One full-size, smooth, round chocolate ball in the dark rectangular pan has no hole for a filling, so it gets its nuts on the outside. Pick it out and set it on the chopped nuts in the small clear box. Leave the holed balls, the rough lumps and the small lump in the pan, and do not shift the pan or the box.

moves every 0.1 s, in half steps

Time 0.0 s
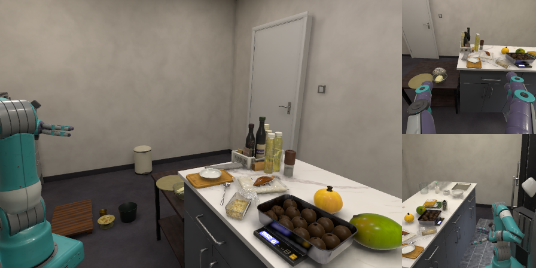C512 R382541446589519542544490411106t500437622i510562623m490562623e385520386

hold
R500496500
R500484500e500484500
R500470500e500466500
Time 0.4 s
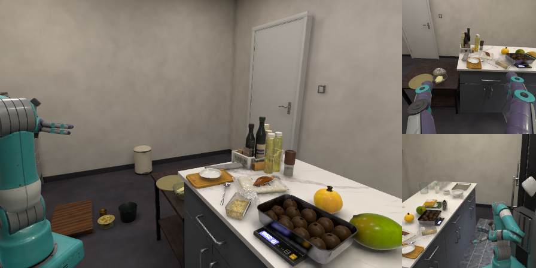C512 R382538446589519542544490411106t500437622i510562623m490562623e385519386

R500458500e500458500
R500448500e501460498
R500452500e501460498
R500458500e500460500
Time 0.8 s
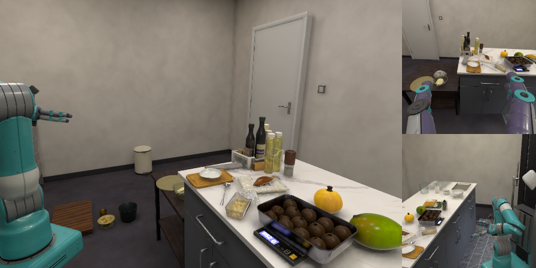C512 R382528446589519542544490411106t500437622i510562623m490562623e386510386

R500460500e500460500
R500460500e500460500
R500460500e500460500
R500462500e500460500
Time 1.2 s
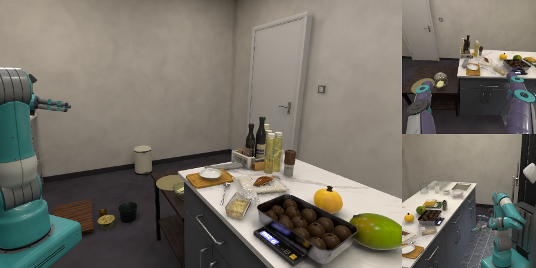C512 R382519446589519542544490411106t500437622i510562623m490562623e386501386

R500462500e500460500
R500468500e500460500
R500482500e499468502
hold
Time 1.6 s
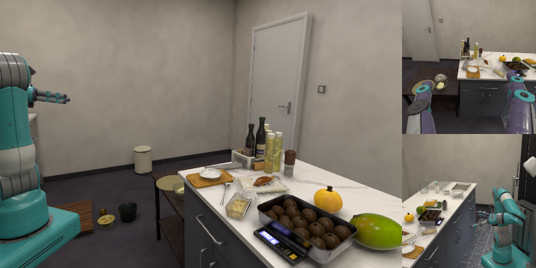C512 R382513446589519542544490411106t500437622i510562623m490562623e385493386

hold
hold
hold
hold
R526504492488504499500
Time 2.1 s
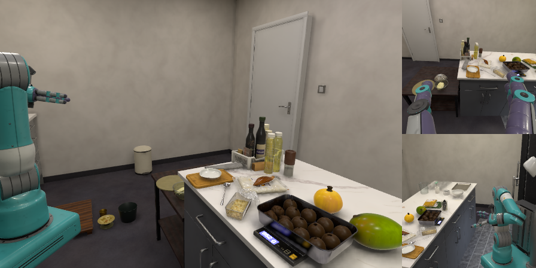C512 R382513446589519542544490411106t500437622i510562623m490562623e385493386

R551512484477510497500
R564516479471512498500
R569516480468512498500
R573516478466512499500
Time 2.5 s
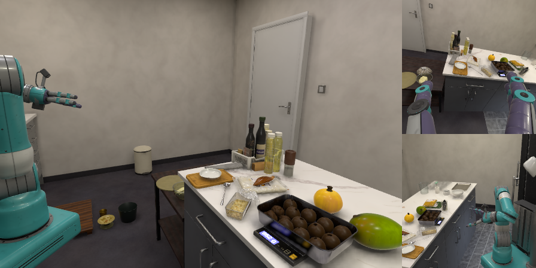C512 R393516443592524532538474411106t500437622i510562623m490562623e388495377

R577518476467512500500
R584522474469510504500
R589524470470510510500
R593522468471508511500
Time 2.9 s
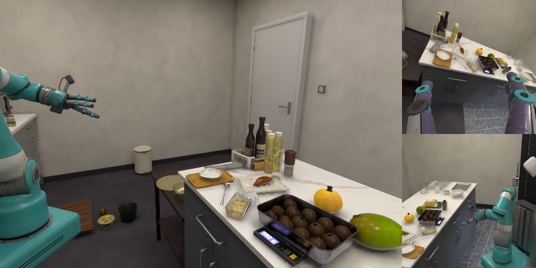C512 R413521436593534515531451418106t500437622i510562623m490562623e378498364

R593522471471508511500
R593524471475506513500
R596524471477506517500
R596522471480506520500
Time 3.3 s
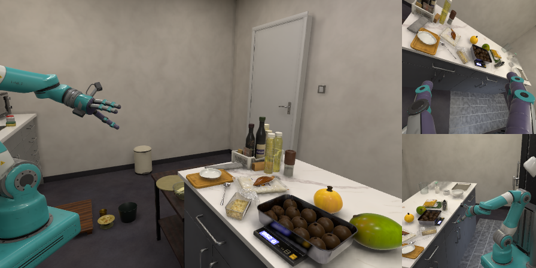C512 R434527429589545502532439427106t500437622i510563623m490563623e356497368

R596522471481504521500
R597522469487504520500
R598522467491504518500
R598522467495504519500
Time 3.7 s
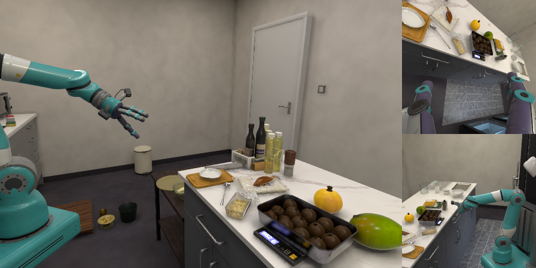C512 R455532422581559493540438433106t500437622i510563623m490563623e356492388

R597522469497504520500
R597524469499502517500
R599524470503502515500
R597524469506504515500
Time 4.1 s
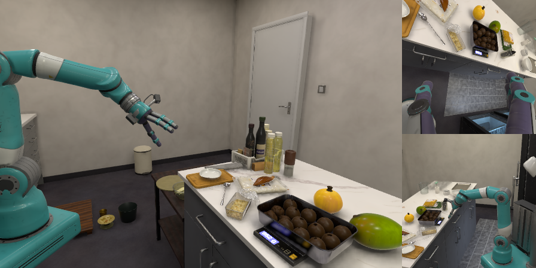C512 R476538415571570492547444432106t500437622i510563623m490563623e374490399

R597528469509504512500
R597530469511504509500
R597530469512506507500
R596532471516506502500
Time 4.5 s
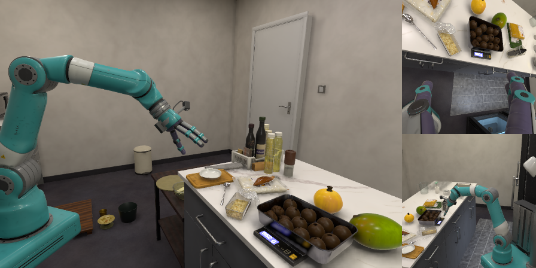C512 R497544408564576495549454426106t500437622i510563623m490563623e396495401

R596534471518506499500
R595536472518508496500
R594538474518508493500
R594542474517510491500
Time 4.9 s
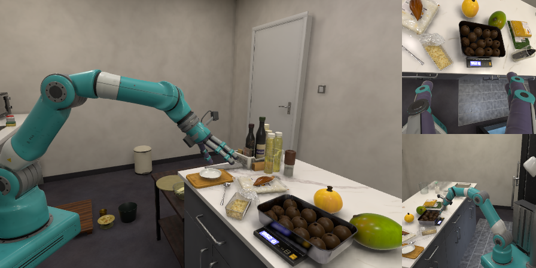C512 R517551402565576502544465417106t500437622i510563623m490563623e415506399

R592546475517512485500
R590550478515512484500
R586554480515512484500
R581558484513516477500
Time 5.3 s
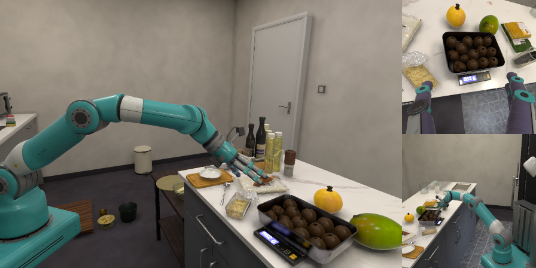C512 R535560397571570504534470411106t500437622i510563623m490563623e430522396

R573558488511518473500
R563552493508518473500
R555546494507516478500
R545540497506514482500
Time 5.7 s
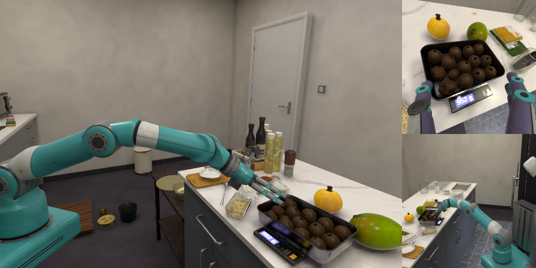C512 R551573394583555498516473405106t500436622i510563623m490563623e438536396

R534532498504510485500
R518516499502506491500
hold
hold
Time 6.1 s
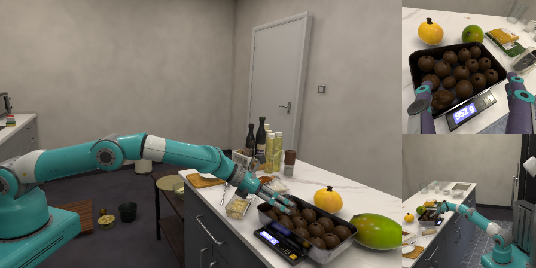C512 R556577393587550495509474404106t500437622i510563623m490563623e441544397

hold
R502502501t500505502i500497501m500497501
Rt500524508i500487505m500487505
Rt500553508i500468509m500468509
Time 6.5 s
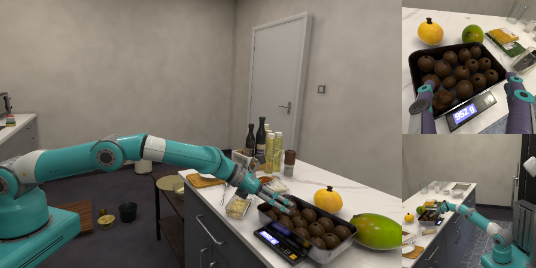C512 R556577394587550495509474404101t500443625i510559625m490559625e441545397

Rt500574495i500457507m500457507
Rt500573481i500461503m500461503
hold
hold
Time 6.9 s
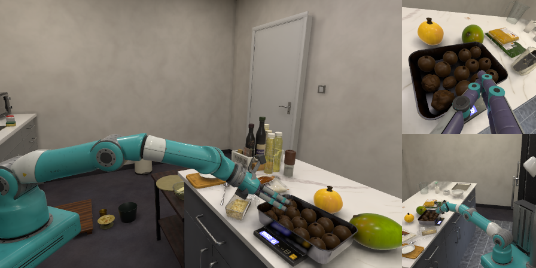C512 R556577394587550495509474404000t500518620i510520632m490520632e441545397

Rt500513491
Rt500511492i500491499m500491499
R503506502498498496500
R509518507496496492500t500511492
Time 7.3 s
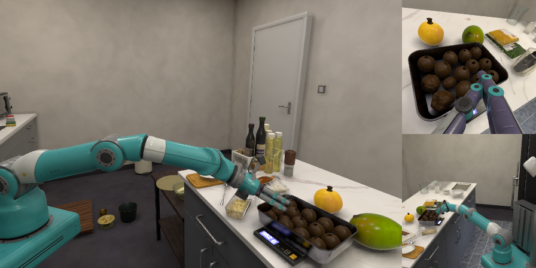C512 R556578394588548495509473404000t500519620i510520632m490520632e441545397

R514526511495496491500i500491500m500491500
R516528512495496491500t500511491
R514526511496494492500i500492499m500492499
R509524507498496493500t500512490i500492499m500492499
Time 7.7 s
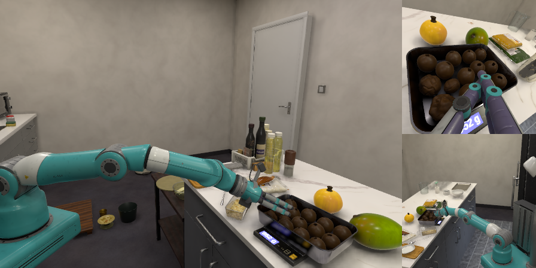C512 R559584396591542497511469405000t500518620i510520632m490520632e442552398

R505522504498498496500t500513489
R503520502i500493500m500493500
R503516502
R502512501t500512490m500494500
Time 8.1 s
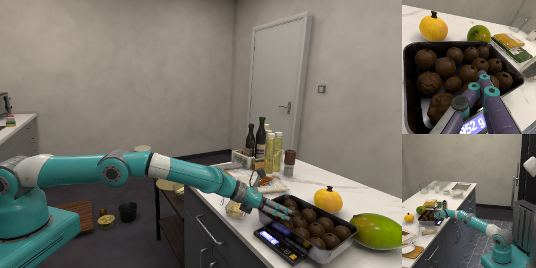C512 R560588397591541497511469406000t500518620i510521633m490521633e443556398

R500506500i500490499m500492499
Ri500490499m500492499
Ri500489499
Rt500513490m500491499
R500500500m500489499
R500502500t500514490m500488498
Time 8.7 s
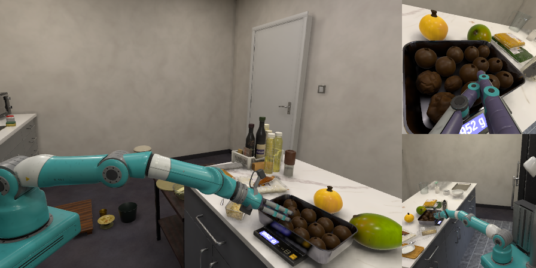C512 R560588397591541497511469406000t500518620i510519633m490520633e443557398

R500504500t500514491m500491499
R500504503t500514491m500488498
R498502506500500503500t500513491m500488498
R494500511499498507500t500511492m500486497
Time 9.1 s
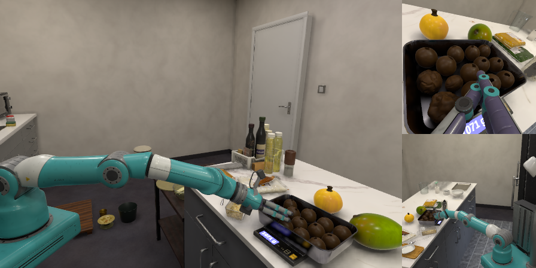C512 R560589397591542497511469406000t500518621i510519632m490519632e443557398

R492498514500498510500m500485497
R492498517500498510500t500512492i500490498m500485497
R491498518500498510500t500513491m500485496
R491500518501496508500t500513491m500484496
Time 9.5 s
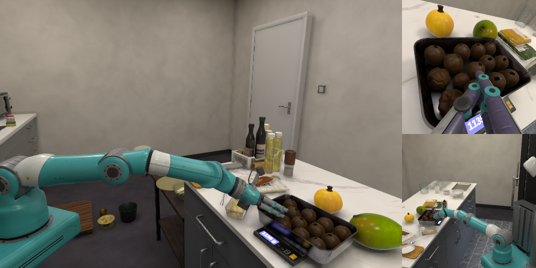C512 R558588401588548498515469406000t500516621i510517632m490516632e443555399

R489502517501496508500m500484495
R492502514501498508500i500491499m500484495
R494502511m500484495
R497502508500500503500i500491499m500485494
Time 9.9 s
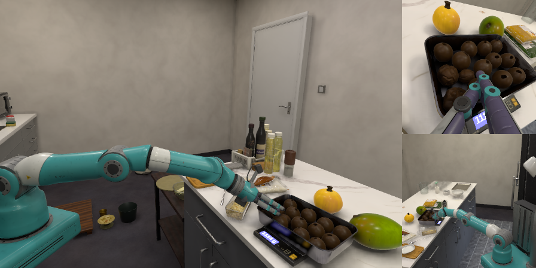C512 R556588404585552500518471406000t500517621i510518632m490513631e443553401

R499500504500500503500t500512492i500490498m500485494
Ri500490498m500484494
Ri500490498m500483494
hold
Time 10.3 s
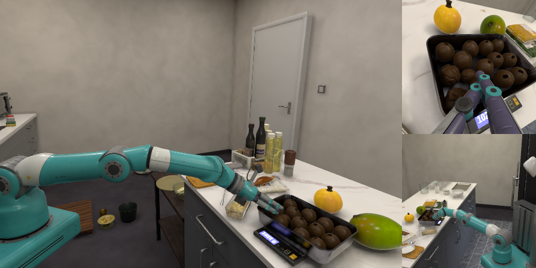C512 R556589404585553500519471406000t500518620i510517632m490511630e443554401

R499498502m500482495
R498498506
R498494509m500487497
R498488509m500495500
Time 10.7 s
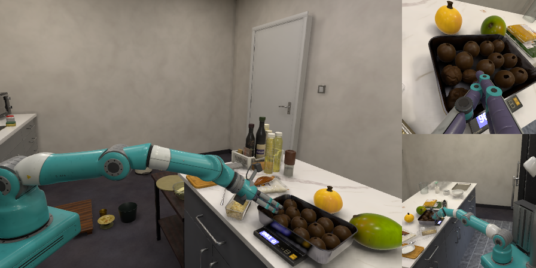C512 R556588406585553500519471406000t500518620i510517632m490511630e443553401

R498480506m500497500
R500474500500500497500m500497500
R505474484498502493500m500497500
R508482463493504489500i500490499m500497500
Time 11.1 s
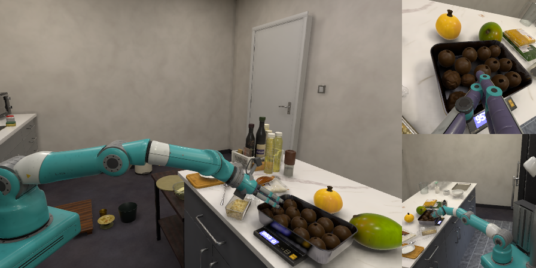C512 R556583405586551499517470406000t500519620i510518632m490516632e442550401

R512488451490506487500t500510492
R512494451488506486500i500491499m500496500
R510500457489506489500t500510491i500493499
R508500466492504491500t500512490i500493499
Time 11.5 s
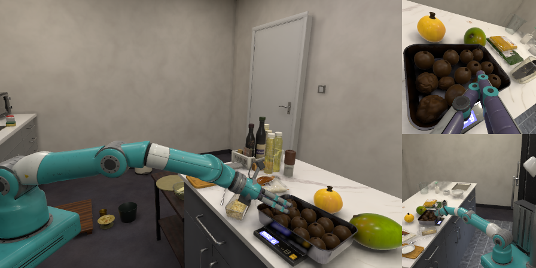C512 R559581394590543492510461409000t500518620i510519632m490517632e442550398

R506500479495504494500m500495499
R502500491t500513489
R501500498498500499500
Rt500513488m500497500
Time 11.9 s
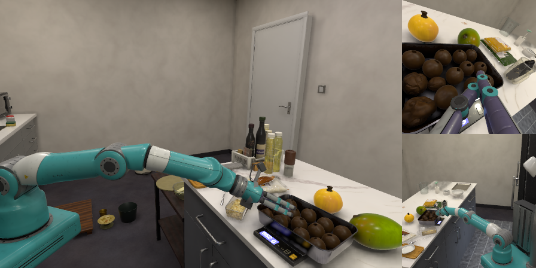C512 R559581392591540490508458409000t500518620i510519632m490516632e442551397

Rt500512489i500494499
Rt500494500i500511500m500511500
Rt500483504
Rt500481505m500511500
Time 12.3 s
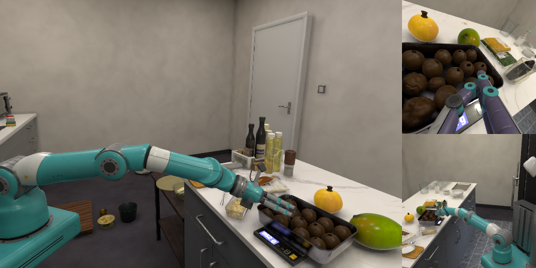C512 R560581392591540490508458409000t500512620i510521633m490519632e442551397

Rt500475507i500511500m500511500
Rt500472506i500511500m500511500
Rt500471504i500510499m500510500
Rt500471501i500510499m500507500
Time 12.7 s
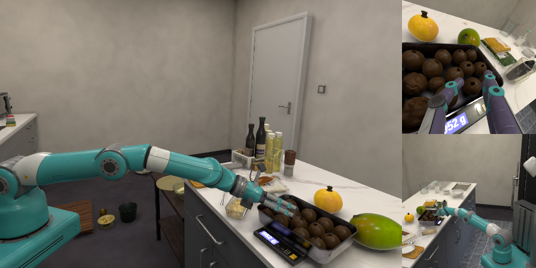C512 R560581392591540490508458409035t500480628i510531632m490529633e442551397

Rt500473498i500510499m500502500
Rt500474496i500510498m500499500
Rt500478494i500510498
Rt500484495i500510498
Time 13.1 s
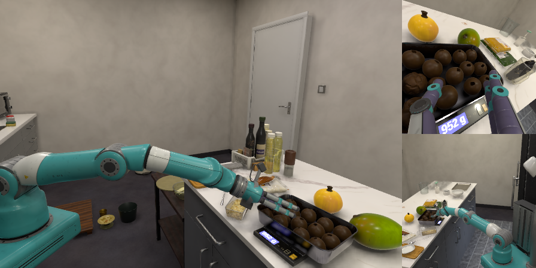C512 R560581392591540490508458409072t500448625i510539632m490530633e442551397

Ri500510498m500498500
Rt500495499i500510497
Rt500503500i500510497m500510498
Ri500510497m500499499
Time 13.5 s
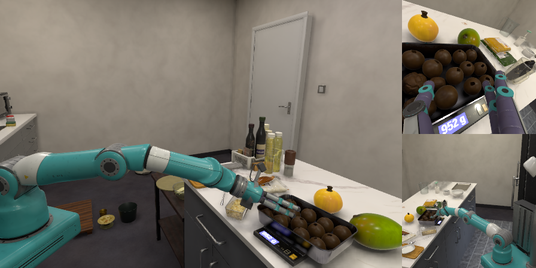C512 R560581392591540490508458409085t500440622i510548630m490530632e442551397

Ri500510497m500494499
Rt500502500i500509496m500487499
Rm500488498
Ri500505498m500491498
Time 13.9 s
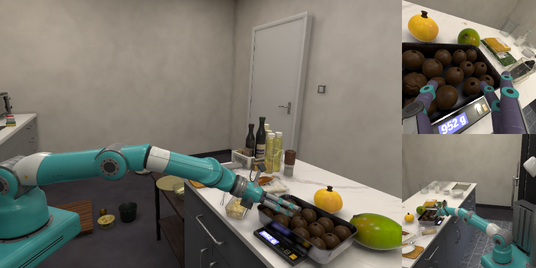C512 R560581392591540490508458409081t500444623i510556627m490523631e442551397

Ri500506497m500492497
Rm500493497
Ri500504498m500493497
Ri500504498m500493496
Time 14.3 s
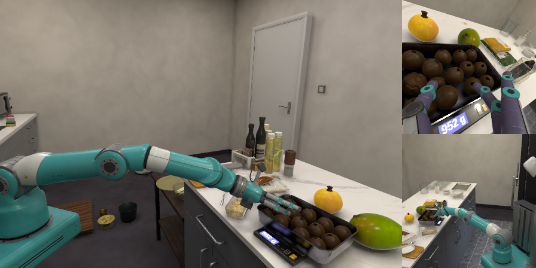C512 R560581392591540490508458409076t500444623i510558626m490511627e442551397

Rm500494496
Rm500494496
Rm500494495
R502506501m500494495
